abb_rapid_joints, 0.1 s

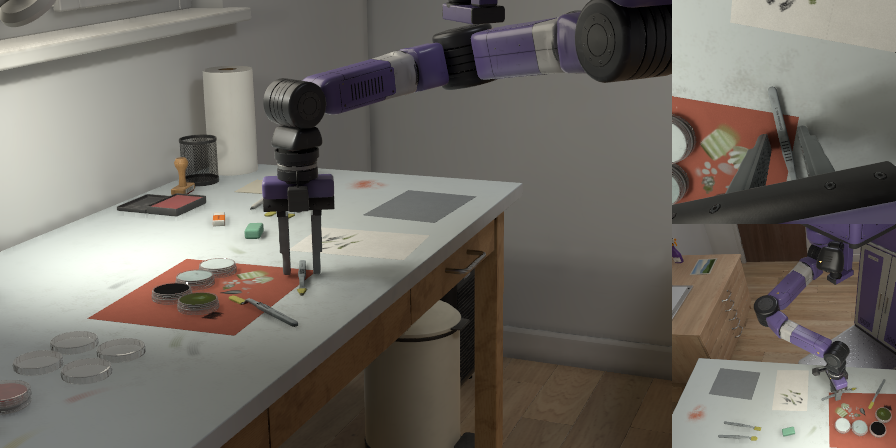R joints -5 82 -98 103 80 -84 128, 606 403 797, 0 0 -100, -32 -95 0, 36. Torso joints 340. Camera -1026 908 1342, 91 -32 -27, -34 -94 -3
MoveAbsJ [-5.3,81.6,-97.7,103.0,80.0,-84.4,127.8], vmax, fine, tool0;
g_MoveTo 35.8;
Set_torso [339.9];

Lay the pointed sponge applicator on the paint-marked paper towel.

MoveAbsJ [-5.4,81.5,-97.7,103.0,80.0,-84.4,127.9], vmax, fine, tool0;
g_MoveTo 0.0;
